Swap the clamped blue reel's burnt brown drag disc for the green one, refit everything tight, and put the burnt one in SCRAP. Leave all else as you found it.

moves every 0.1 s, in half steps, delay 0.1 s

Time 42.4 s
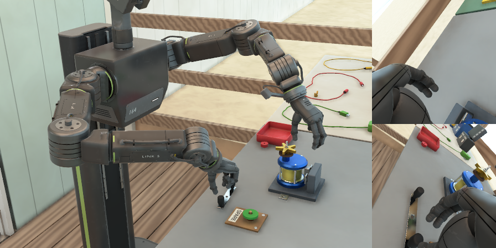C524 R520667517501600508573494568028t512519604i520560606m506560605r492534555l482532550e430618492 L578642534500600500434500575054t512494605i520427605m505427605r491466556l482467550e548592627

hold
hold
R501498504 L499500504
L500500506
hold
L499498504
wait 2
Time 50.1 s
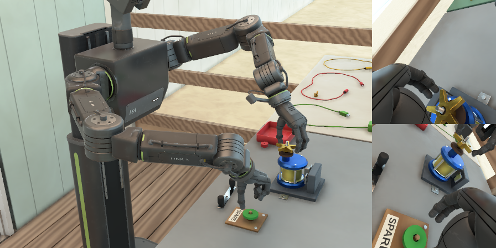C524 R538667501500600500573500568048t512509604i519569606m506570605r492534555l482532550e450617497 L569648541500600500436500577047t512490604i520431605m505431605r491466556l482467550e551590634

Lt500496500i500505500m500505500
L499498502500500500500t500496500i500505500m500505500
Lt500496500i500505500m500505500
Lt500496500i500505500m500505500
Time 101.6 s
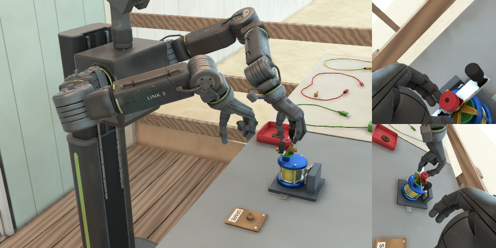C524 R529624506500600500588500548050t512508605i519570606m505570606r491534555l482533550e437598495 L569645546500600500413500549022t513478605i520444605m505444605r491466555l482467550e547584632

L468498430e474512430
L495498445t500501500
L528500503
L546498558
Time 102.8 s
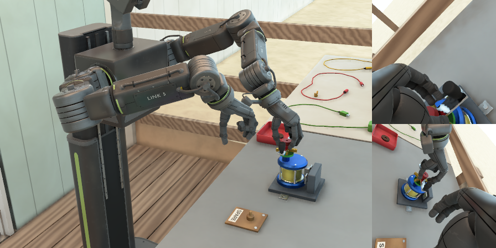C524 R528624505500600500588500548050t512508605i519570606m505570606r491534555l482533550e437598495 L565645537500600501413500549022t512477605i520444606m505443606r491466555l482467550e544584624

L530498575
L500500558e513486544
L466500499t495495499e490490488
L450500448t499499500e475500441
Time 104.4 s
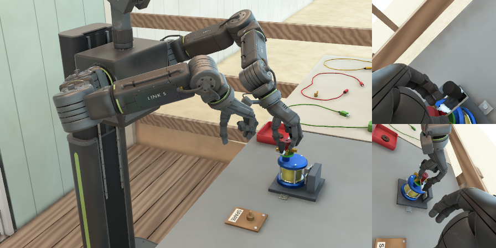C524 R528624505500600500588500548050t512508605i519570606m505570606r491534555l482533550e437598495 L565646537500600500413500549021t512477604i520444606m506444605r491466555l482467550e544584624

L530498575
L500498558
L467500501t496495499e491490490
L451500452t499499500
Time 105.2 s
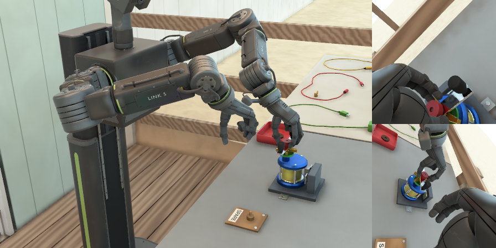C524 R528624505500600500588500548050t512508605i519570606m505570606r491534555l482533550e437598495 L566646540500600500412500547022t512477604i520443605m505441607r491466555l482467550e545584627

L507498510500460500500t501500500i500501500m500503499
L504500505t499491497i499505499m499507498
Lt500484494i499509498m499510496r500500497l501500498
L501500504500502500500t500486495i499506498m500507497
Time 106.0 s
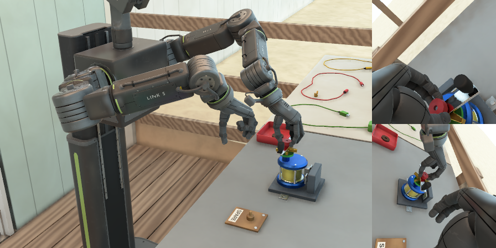C524 R528624505500600500588500548050t512508605i519570606m505570606r491534555l482533550e437598495 L567646542500600501414499550017t517475604i520446605m505446605r492466552l483467547e545584627

L501498502498628501500t497474489i499512496m500511495r500500498l500500498
L501498502498622499500t496474488i498513496m500512495r500500498
L501498502496590499500r500499498l500500498
L501498502496552499500t493475488m500511495r500499498
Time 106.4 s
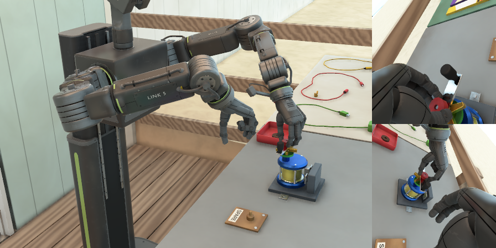C524 R529624505500600500588500548050t512508605i519570606m505570606r491534555l482533550e437598495 L567646542500600502463498593015t521473604i519445605m504447604r492466550l482467545e552591637

hold
Lt488476489i499515495m501509496r500499499l500499499
hold
Lt487475489r500499499
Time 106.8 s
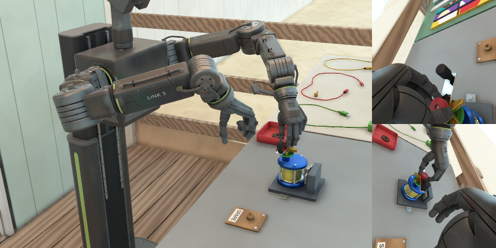C524 R528624505500600500588500548050t512508605i519570606m505570606r491534555l482533550e437598495 L567646542500600500477500597014t523473603i519445605m504448604r492465548l482466543e553595639

hold
Lt494487496i500507498m500505498
L498498501500504500500t500499500i500500501m500501500r500500501
Lt500501500i500499500m500499500
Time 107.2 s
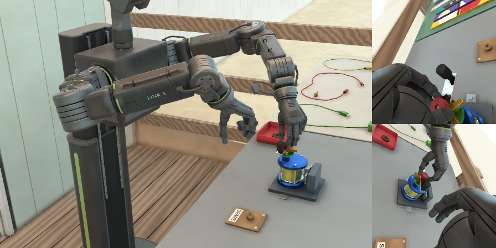C524 R528624505500600500588500548050t512508605i519570606m505570606r491534555l482533550e437598495 L567646542500600500477500597015t523474604i519445605m505448604r492465547l482466543e553595639

L496498501500502500500t499501500i500498500m500498500
Lt499501500i500498500m500497500
L497498503t499502500i500497500m500497500
L499490502t495508500i500495500m500493500r500501502l500500502
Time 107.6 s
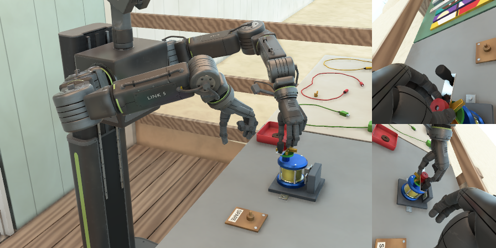C524 R528624505500600500588500548050t512508605i519570606m505570606r491534555l482533550e437598495 L567646542500600500478500597019t524476604i519442605m504445605r492465548l482466543e553595639

L499474502t491508500i501496500m501492500r500502503l500501502
L501454510500498500500i501497500m501494500r500502503
L501436525500494500500t494508500i501493500m501492500r500502503l501501504
L505430553500488500500t497509501i500491500m500492501r500500502e497458547
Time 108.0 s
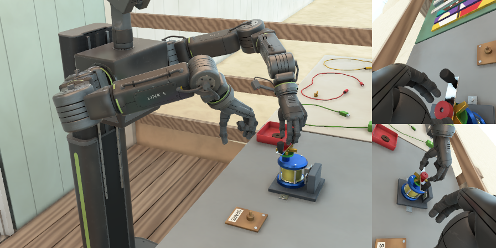C524 R528624505500600500588500548050t512508605i519570606m505570606r491534555l482533550e437598495 L567642542500600500477500597033t516483604i519438605m505437605r492467551l482467545e553594639

L510438587500482500500r500500502
L513450613500478500500i500496500l500500502
L516462629500478500500t499502500r500500502
L517470634500476500500
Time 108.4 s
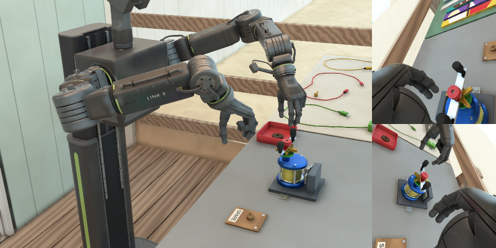C524 R528624505500600500588500548050t512508605i519570606m505570606r491534555l482533550e437598495 L569632555500600500468500595049t513492605i519430605m505430606r492467553l482467549e553588650

L518474636500476500500l500500501e487492622
L518476636501476502500r500499501
L517474634501476502500
L515476627502476501500
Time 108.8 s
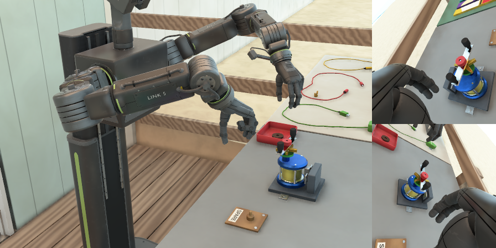C524 R528624505500600500588500548050t512508605i519570606m505570606r491534555l482533550e437598495 L572628576500600499456501590050t513492605i520429605m505430606r492467555l482467550e551586670

L513478613502480499500
L509482585502484499500
L504488551
hold
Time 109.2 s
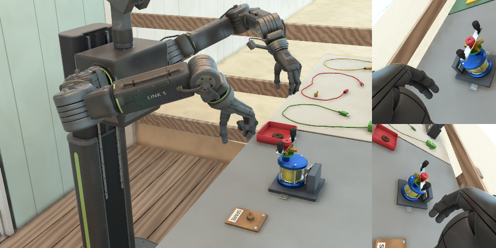C524 R528624505500600500588500548050t512508605i519570606m505570606r491534555l482533550e437598495 L574625593501600499447501585050t513492605i520429605m505430606r492466555l482467550e547589686

hold
hold
hold
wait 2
L498500501
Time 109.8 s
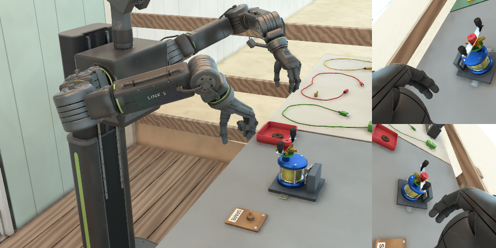C524 R528624505500600500588500548050t512508605i519570606m505570606r491534555l482533550e437598495 L574624594500600500446500584050t513492605i520429605m505430606r492466555l482467550e547589688

L498500499
hold
hold
hold
hold
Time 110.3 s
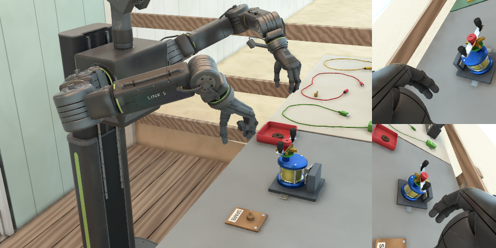C524 R529624505500600500588500548050t512508605i519570606m505570606r491534555l482533550e437598495 L574624594500600500446500584050t513492605i520429605m505430606r492466555l482467550e547589688

hold
hold
hold
hold
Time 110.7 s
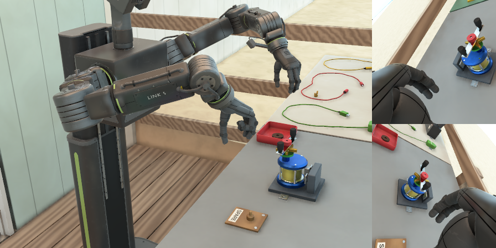C524 R528624505500600500588500548050t512508605i519570606m505570606r491534555l482533550e437598495 L574624594500600500446500584050t513492605i520429605m505430606r492466555l482467550e547589688

hold
hold
hold
hold
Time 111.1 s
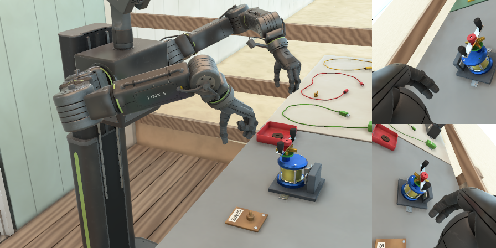C524 R528624505500600500588500548050t512508605i519570606m505570606r491534555l482533550e437598495 L574624594500600500446500584050t513492605i520429605m505430606r492466555l482467550e547589688

done
